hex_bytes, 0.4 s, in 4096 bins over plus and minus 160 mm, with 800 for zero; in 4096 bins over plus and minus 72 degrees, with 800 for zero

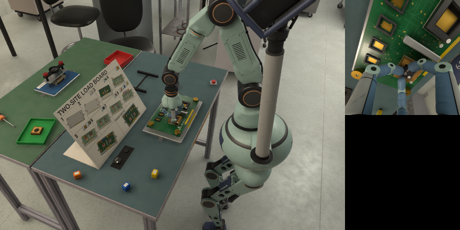R 5 937 980, 3 100 -1, 93 -3 -37, 19, tips 0 -6 132, 20 10 132, -22 10 132. Base. Camera 987, 0 68 73, 100 -1 0

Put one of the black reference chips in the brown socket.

7F98017F2800800800DF98007E680984C80F8197B081781E800800800
